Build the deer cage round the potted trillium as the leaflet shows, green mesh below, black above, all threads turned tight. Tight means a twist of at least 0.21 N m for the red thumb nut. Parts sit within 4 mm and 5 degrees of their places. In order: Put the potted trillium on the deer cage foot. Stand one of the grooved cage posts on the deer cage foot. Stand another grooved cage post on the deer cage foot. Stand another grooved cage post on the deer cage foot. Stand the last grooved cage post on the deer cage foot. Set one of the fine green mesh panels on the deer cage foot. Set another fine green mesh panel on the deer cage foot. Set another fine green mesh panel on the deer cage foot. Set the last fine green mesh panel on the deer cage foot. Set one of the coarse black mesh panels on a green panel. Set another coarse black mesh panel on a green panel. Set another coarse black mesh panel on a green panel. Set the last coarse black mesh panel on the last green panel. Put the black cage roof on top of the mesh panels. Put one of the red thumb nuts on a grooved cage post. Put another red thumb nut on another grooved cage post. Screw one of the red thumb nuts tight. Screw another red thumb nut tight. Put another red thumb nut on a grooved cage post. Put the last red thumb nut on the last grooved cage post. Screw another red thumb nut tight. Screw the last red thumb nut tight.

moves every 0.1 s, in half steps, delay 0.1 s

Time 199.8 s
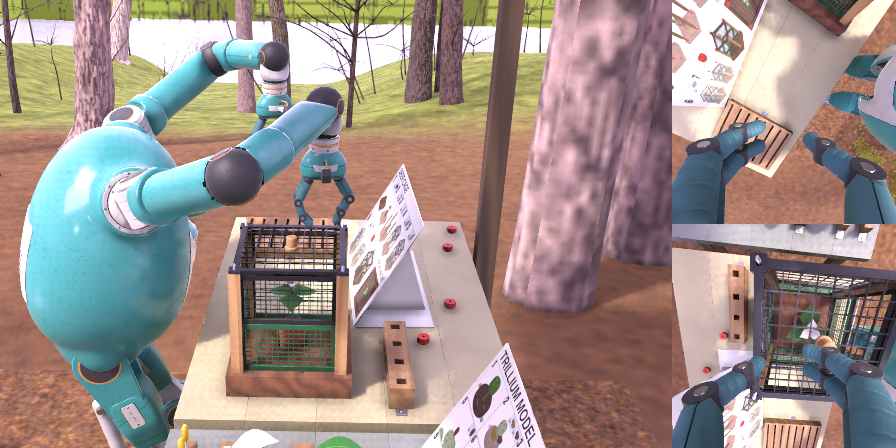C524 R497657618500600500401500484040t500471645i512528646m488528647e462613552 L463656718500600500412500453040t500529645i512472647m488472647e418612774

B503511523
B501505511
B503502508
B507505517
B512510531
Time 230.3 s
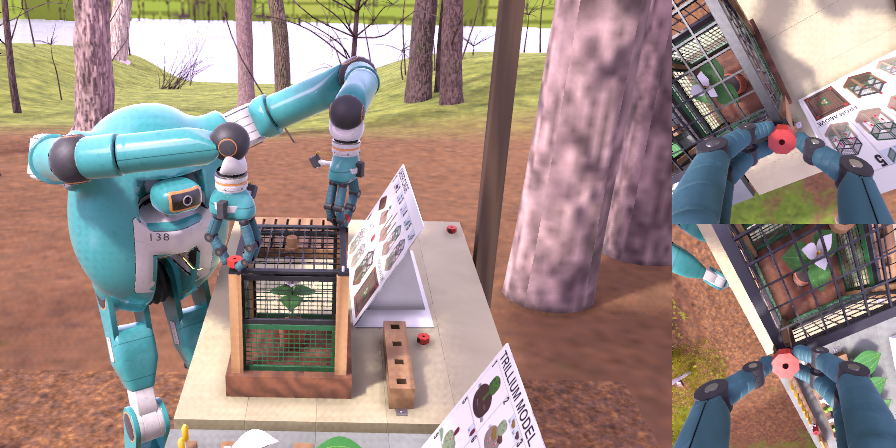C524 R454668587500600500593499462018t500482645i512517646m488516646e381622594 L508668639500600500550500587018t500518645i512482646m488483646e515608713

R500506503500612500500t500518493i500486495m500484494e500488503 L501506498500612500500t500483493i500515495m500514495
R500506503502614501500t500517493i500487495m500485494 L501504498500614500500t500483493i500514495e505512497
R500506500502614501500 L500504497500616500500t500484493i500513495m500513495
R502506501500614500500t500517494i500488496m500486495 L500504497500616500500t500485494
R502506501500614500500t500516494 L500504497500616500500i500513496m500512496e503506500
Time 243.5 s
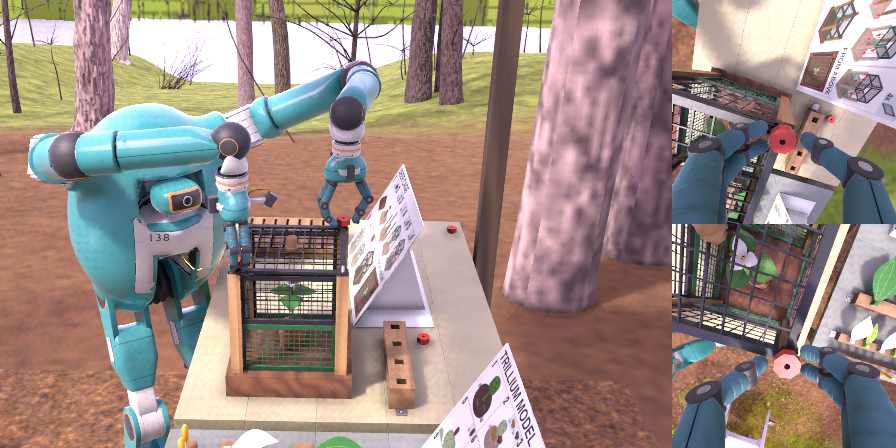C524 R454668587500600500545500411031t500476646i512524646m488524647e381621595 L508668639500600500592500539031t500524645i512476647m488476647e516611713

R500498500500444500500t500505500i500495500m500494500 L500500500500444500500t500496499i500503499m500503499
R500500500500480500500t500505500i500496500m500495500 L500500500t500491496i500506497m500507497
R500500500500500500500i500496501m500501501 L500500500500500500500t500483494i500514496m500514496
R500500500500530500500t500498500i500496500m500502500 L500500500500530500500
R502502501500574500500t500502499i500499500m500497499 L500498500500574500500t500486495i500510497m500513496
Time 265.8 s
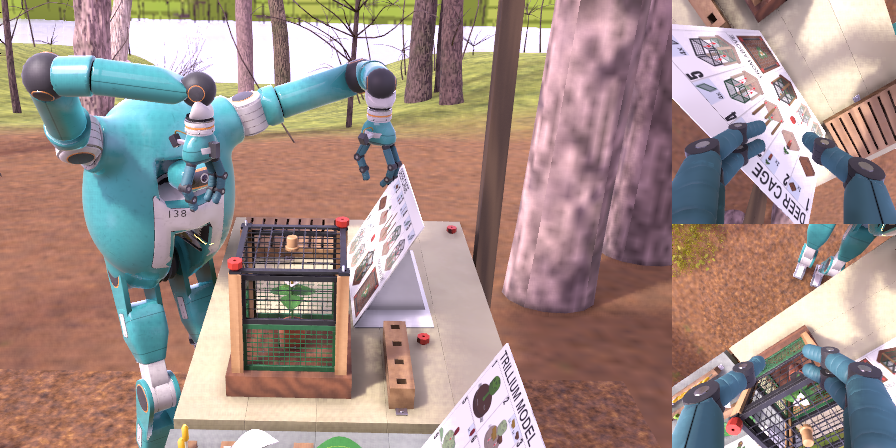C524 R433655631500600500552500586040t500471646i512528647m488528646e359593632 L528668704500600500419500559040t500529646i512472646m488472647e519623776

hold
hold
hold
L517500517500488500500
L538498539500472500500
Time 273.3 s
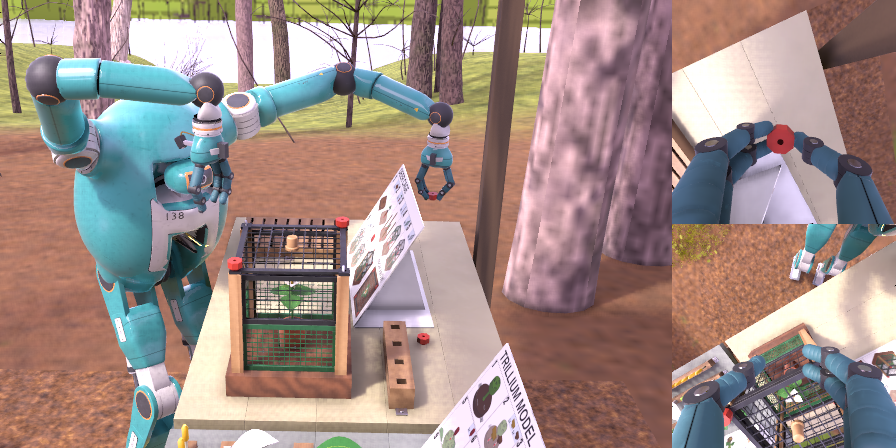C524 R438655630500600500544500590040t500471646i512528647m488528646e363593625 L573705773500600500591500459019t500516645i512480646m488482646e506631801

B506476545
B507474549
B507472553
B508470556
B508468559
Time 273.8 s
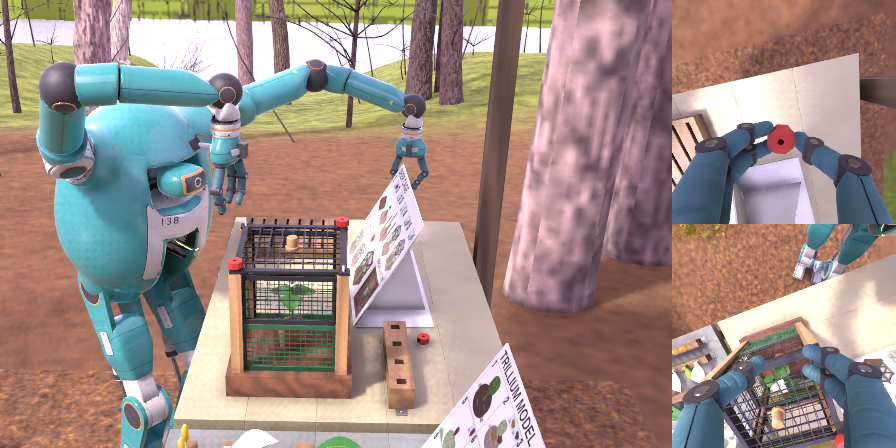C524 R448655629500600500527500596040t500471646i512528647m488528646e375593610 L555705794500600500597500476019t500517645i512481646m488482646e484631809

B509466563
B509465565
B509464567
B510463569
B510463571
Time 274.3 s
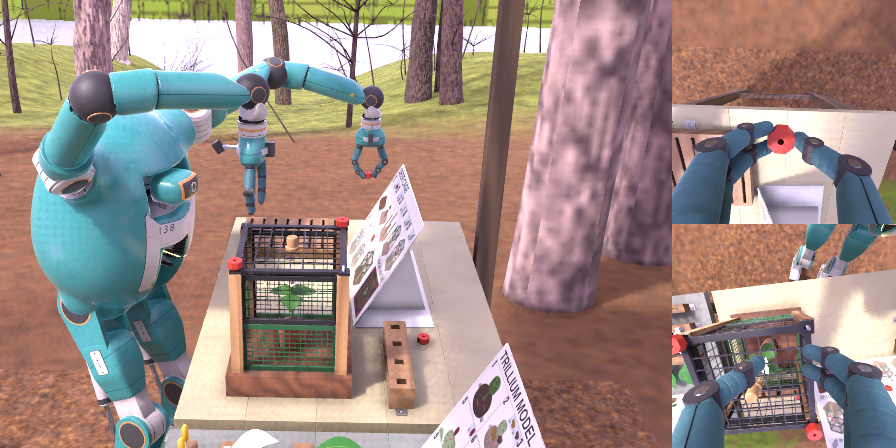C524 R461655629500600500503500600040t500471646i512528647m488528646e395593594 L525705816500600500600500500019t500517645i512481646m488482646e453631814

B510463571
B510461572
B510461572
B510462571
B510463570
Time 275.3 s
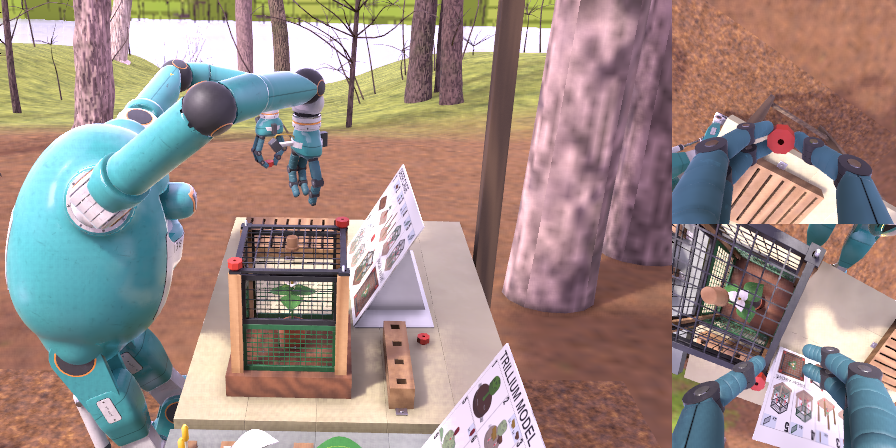C524 R488655643500600500452500588040t500471646i512528647m488528646e449593579 L447705836500600500586500551019t500517645i512481646m488482646e386631797

B508471554
B507473551
B506476546
B505478542
B504480537
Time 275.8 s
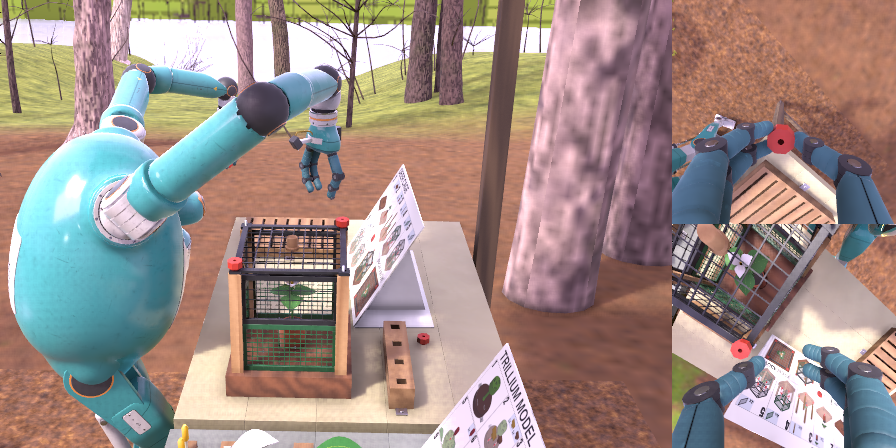C524 R495655651500600500435500576040t500471646i512528647m488528646e471593581 L416705832500600500574500568019t500517645i512481646m488482646e364631782

B504482532
B504485527
B503488522
B502492516
B501494511
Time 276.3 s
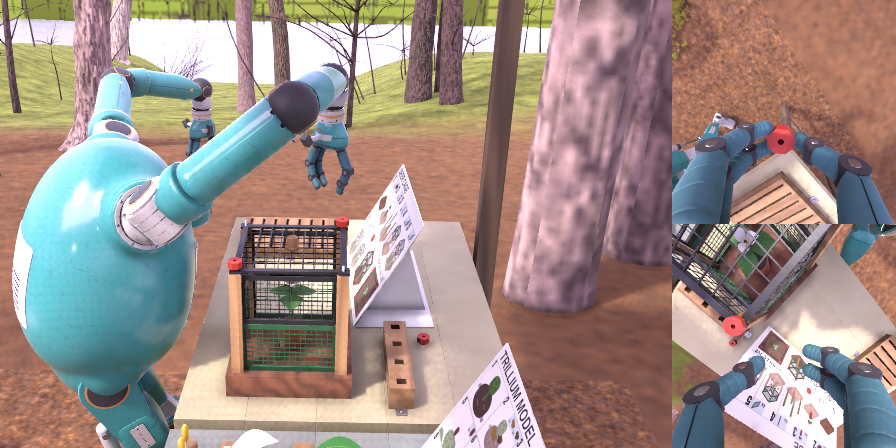C524 R499655657500600500426500568040t500471646i512528647m488528646e483593584 L399705827500600500565500576019t500517645i512481646m488482646e354631771

hold
hold
hold
hold
hold
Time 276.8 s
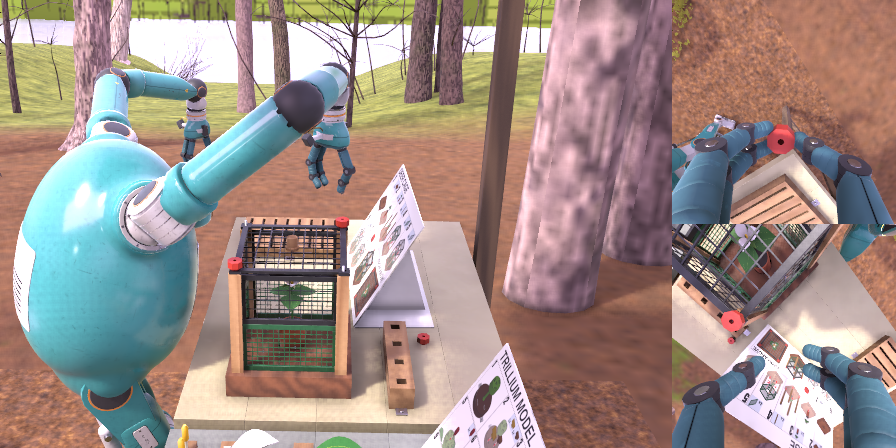C524 R499655658500600500425500566040t500471646i512528647m488528646e485593585 L396705826500600500564500577019t500517645i512481646m488482646e352631769

hold
R521512491500486500500
R548524480500468500500
R576532466500446500500
R594534454500428500500
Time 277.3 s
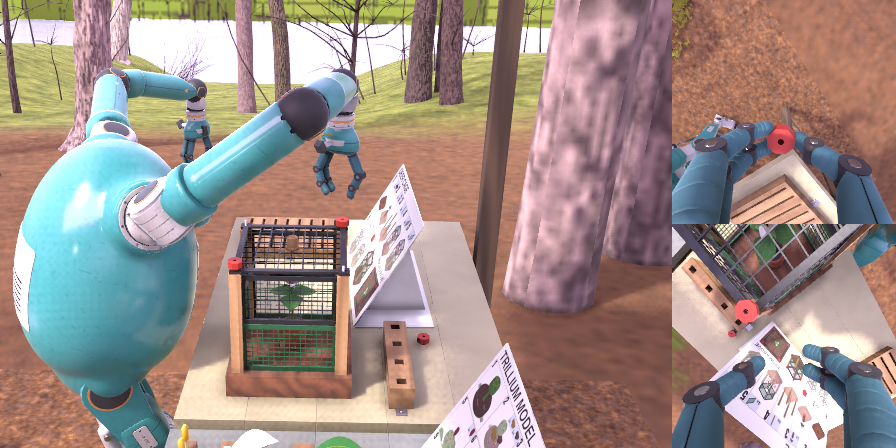C524 R506659655500600500415500552040t500471646i512528647m488528646e487596583 L396705826500600500564500577019t500517645i512481646m488482646e352631769

R600538446499414502500
R595542443499404502500
R588546442500400500500e521546474
R579550441500398500500e516540474
R570558444500398500500
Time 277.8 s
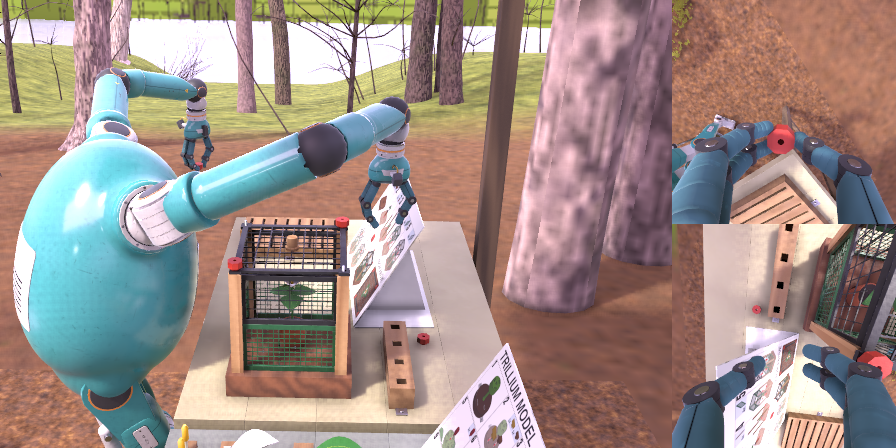C524 R532670640499600500405499469040t500471646i512528647m488528646e495609576 L396705826500600500564500577019t500517645i512481646m488482646e352631769

R563566447500398500500
R557574452501398498500
R549584459501400498500
R540596467500400500500
R533604482500400500500e515552506
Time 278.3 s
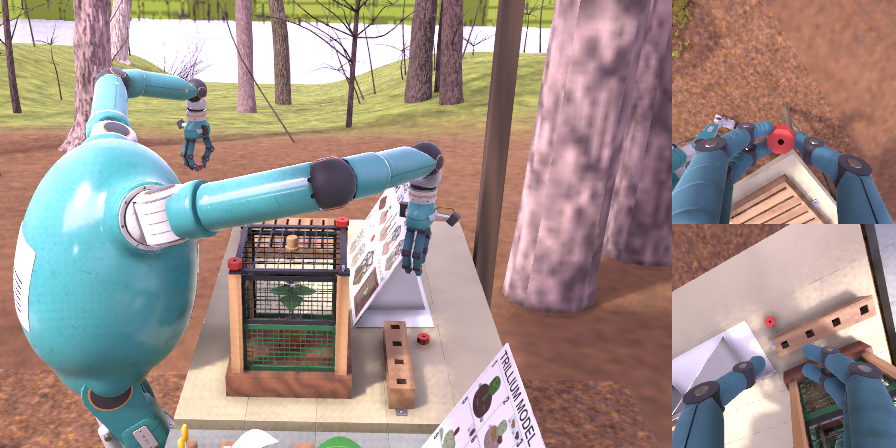C524 R548691627499600500470500405040t500471646i512528647m488528646e499623571 L396705826500600500564500577019t500517645i512481646m488482646e352631769

R529612501500400500500e516556522
R522612518501406498500e518562533
R516606529501420498500
R513590534501438498500
R507566525500460500500
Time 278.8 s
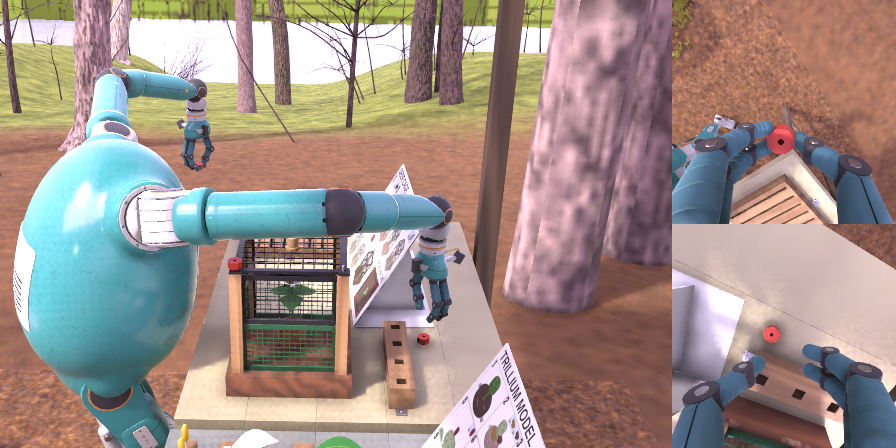C524 R555720630500600500552500414040t500471646i512528647m488528646e504640577 L396705826500600500564500577019t500517645i512481646m488482646e352631769

R505538511500480500500
R502518504
R499512502
R500506500
R500504500
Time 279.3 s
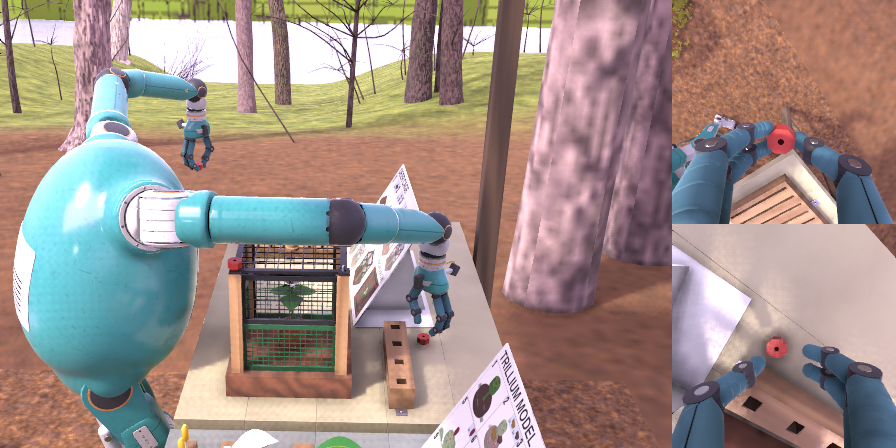C524 R556729632500600500563500423040t500471646i512528647m488528646e505647583 L396705826500600500564500577019t500517645i512481646m488482646e352631769

hold
hold
hold
R496518509500508500500
R490538517500514500500
R492548514500510500500
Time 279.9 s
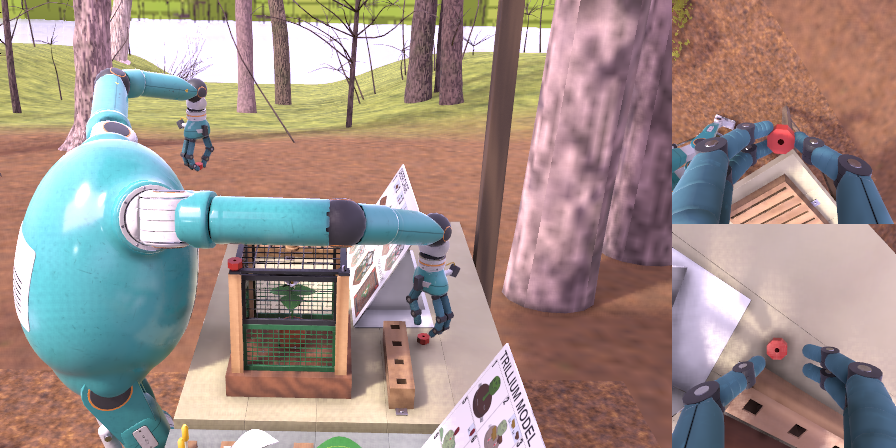C524 R555731633500600500561500421040t500471646i512528647m488528646e505648584 L396705826500600500564500577019t500517645i512481646m488482646e352631769

R498542506
R499526502
hold
hold
Rt500505500i500495500m500496500
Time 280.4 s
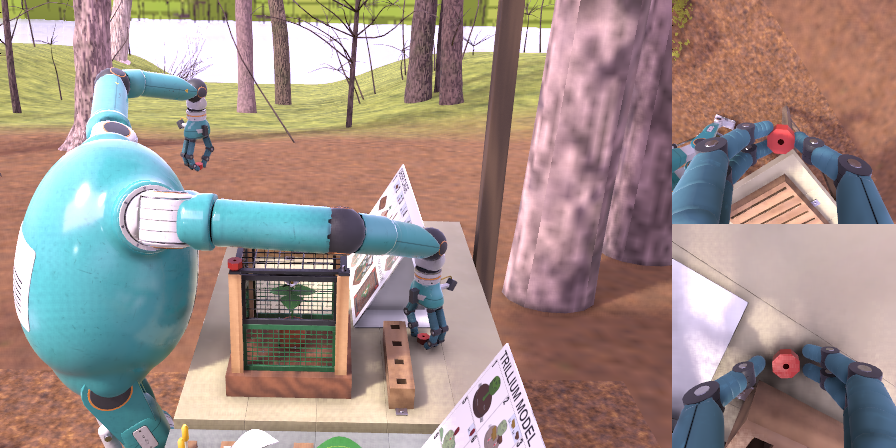C524 R554739635500600500557501418040t500471646i512528647m488528646e505653586 L396705826500600500564500577019t500517645i512481646m488482646e352631769

Rt500506500
Ri500495500m500496501
Rt500506500i500495500m500496501
Rt500506500i500495500m500495500
Rt500506500i500495500m500494500
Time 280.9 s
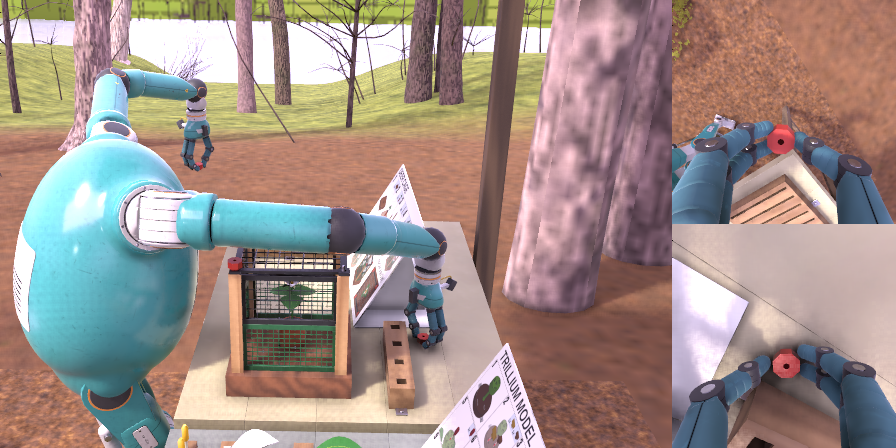C524 R554739635500600500558501418028t500478646i512522647m488523647e505653586 L396705826500600500564500577019t500517645i512481646m488482646e352631769

Rt500506500i500495500m500494500
Rt500501500i500499500m500494500
Rt500506498i500496499m500496499
Rt500514494i500490496m500490496
Rt500522490i500484494m500485494
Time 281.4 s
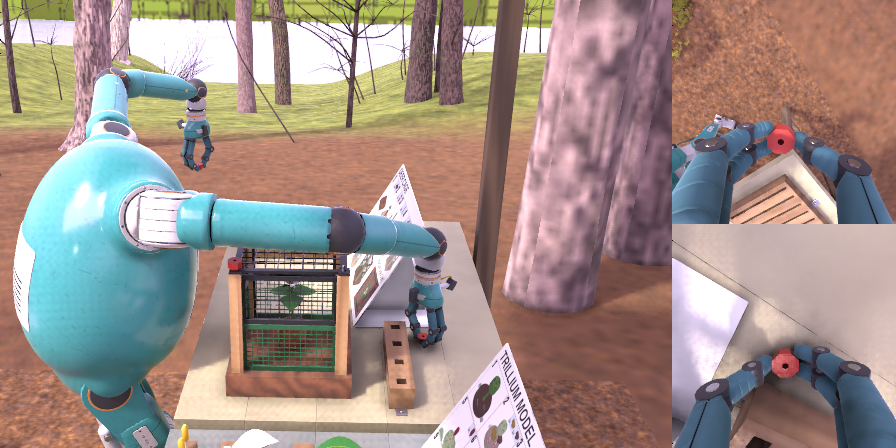C524 R554739635500600500558501418021t500481646i512519647m488519647e505653586 L396705826500600500564500577019t500517645i512481646m488482646e352631769

Rt500522489i500483493m500484493
Rt500522490m500483493
Rt500521491
Rt500520491
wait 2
E492500
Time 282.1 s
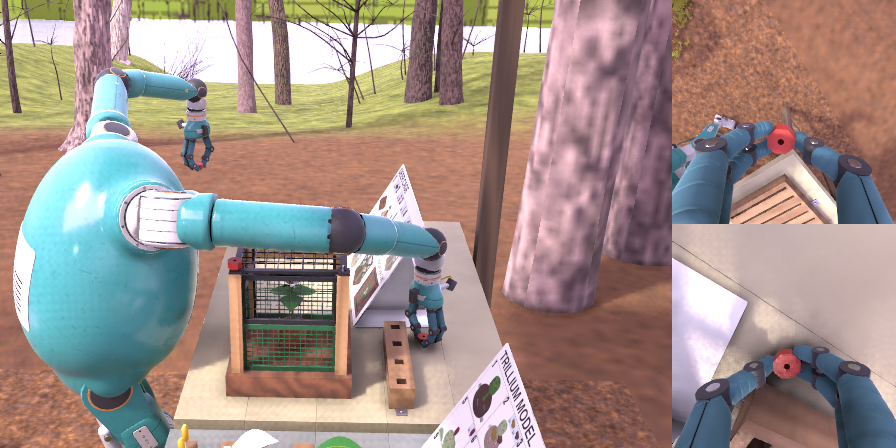C524 R554739635500600500558500418018t500483645i512518646m488518647e505653586 L396705826500600500564500577019t500517645i512481646m488482646e352631769

E470500
E438500
E406500
E381500
E369500
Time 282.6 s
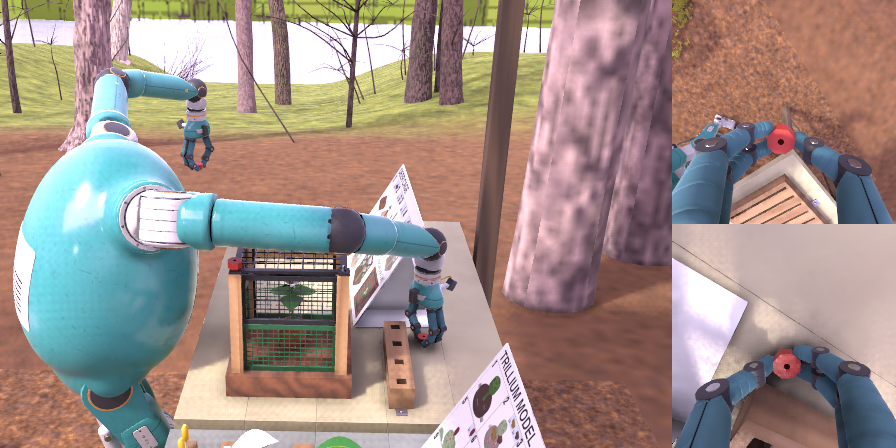C524 R554739635500600500558500418018t500483645i512518646m488518647e505653586 L396705826500600500564500577019t500517645i512481646m488482646e352631769

E371500
E388500
E417500
hold
hold
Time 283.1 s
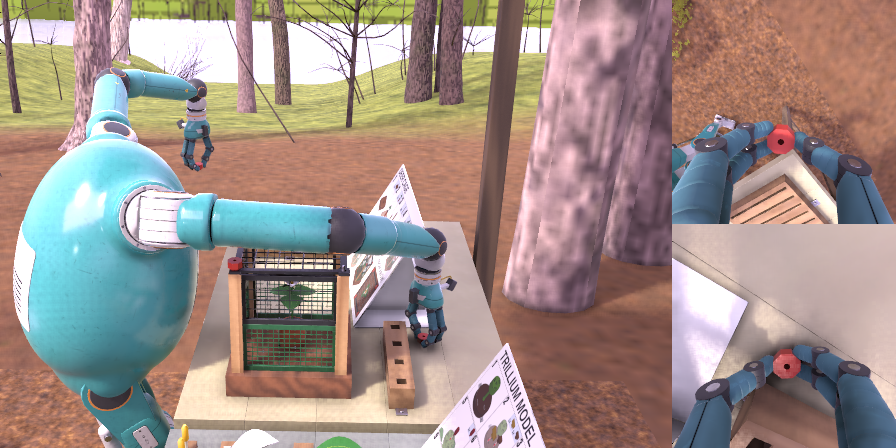C524 R554739635500600500558500418018t500483645i512518646m488518647e505653586 L396705826500600500564500577019t500517645i512481646m488482646e352631769

hold
hold
hold
Lt500482492i500517493m500517493
hold
R500492500 L502498493500502500500
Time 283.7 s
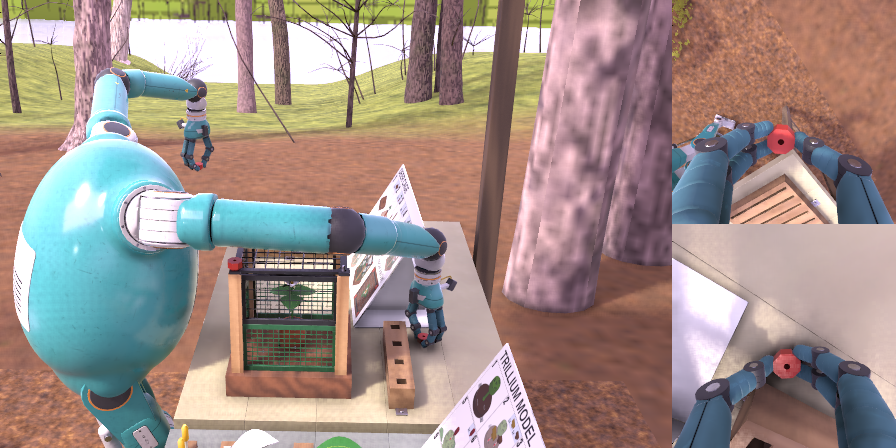C524 R554739635500600500558500418018t500483645i512518646m488518647e505653586 L396705826500600500564500577019t500517645i512481646m488482646e352631769

R500468500 L510490467500506500500
R497440497500498500500 L518480439500510500500
R486414484500492500500 L525470410500518500500
R473400469500486500500 L533466390498526501500
R463394457500480500500e484424427 L536462381498530501500
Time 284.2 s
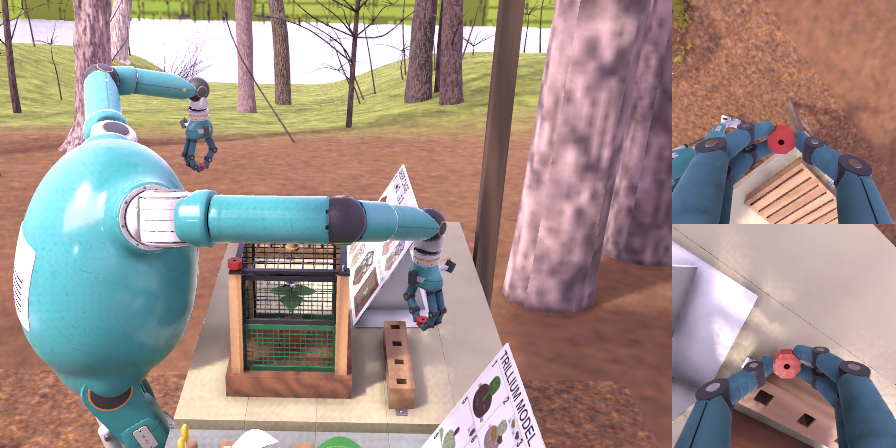C524 R552724633500600500561500421018t500483645i512518646m488518647e505645581 L401700810500600501572500570019t500517645i512481646m488482646e345628766

R454398450499476503500e476426426 L536462381497532499500
R449398447499474503500e468436422 L536462381497532499500
R448400445501474502500 L535462383498530501500
R445404442499472503500 L537464382498524501500
R443406441499470503500 L537464383498518501500
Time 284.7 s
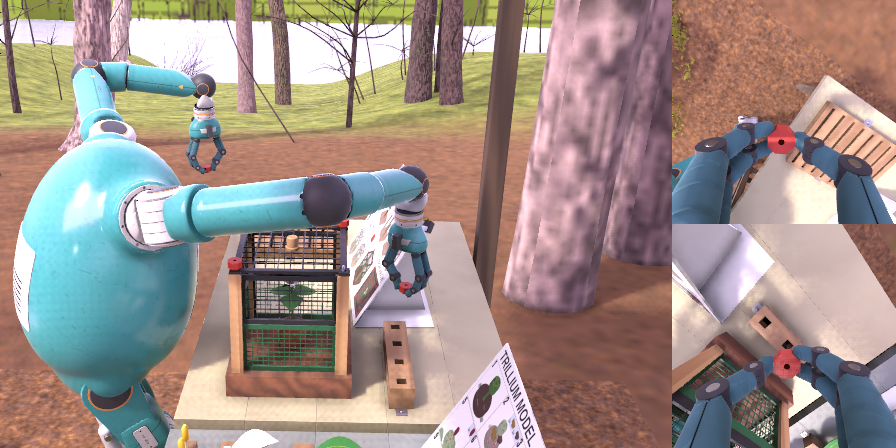C524 R539696618501600500578500437018t500483645i512518646m488518647e497627560 L411690778500600501589500546019t500517645i512481646m488482646e339624763

R442410439501472502500 L537464383
R439410436501472502500 L536464381
R436412435499472503500 L536464381
R436416433499474503500 L536464381e572486514
R434420433499476503500 L537464383
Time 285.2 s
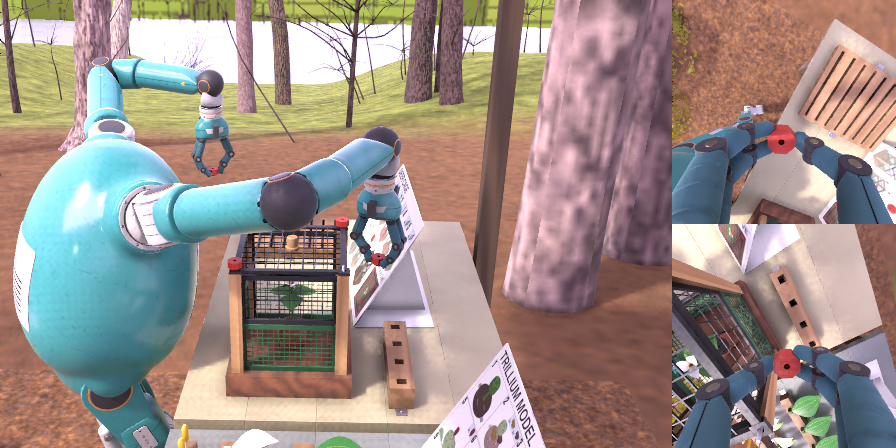C524 R522671601501600501592499460018t500483645i512518646m488518647e483619539 L421680745500600501591499541019t500517645i512481646m488482646e349623766

R434428433499478503500 L537464382
R442448439499484503500 L537468383
R454468450499490503500 L536466381e618468487
R474492471499494503500 L537466382498500501500e619460471
R489508487 L539466382e620456456
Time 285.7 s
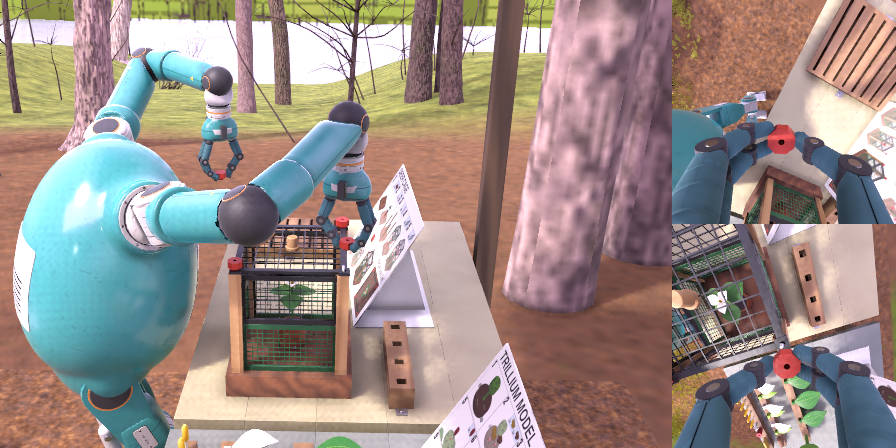C524 R506657585501600500597500475018t500483645i512518646m488518647e468620525 L432671712500600501591499541019t500517645i512481646m488482646e377616766

R499512496 L539466382498500501500
R499510498 L537470383i500516494
R500504500 L536470381
L536470381
L538472380e579462402
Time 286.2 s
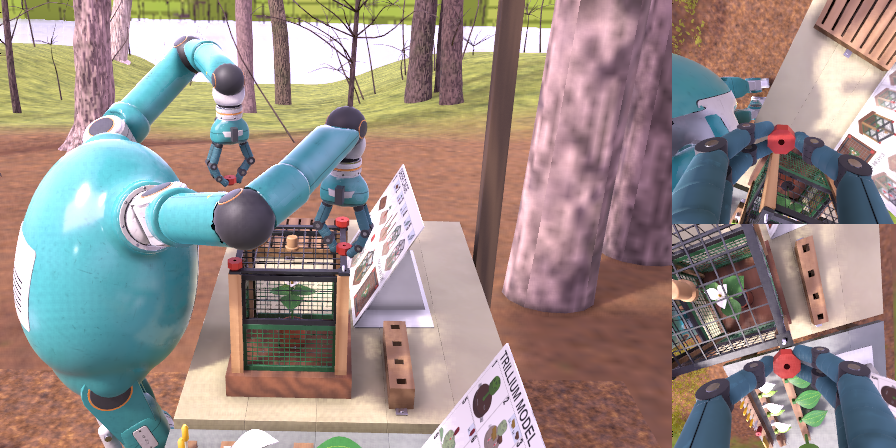C524 R506659584500600500597500476018t500483645i512518646m488518647e467621524 L442661679500600501591500541019t500517645i512481646m488482646e409605749

L539476382
L537478382
R500500500 L538482384
L535492394
Rt500519492i500483493m500482493 L527504415
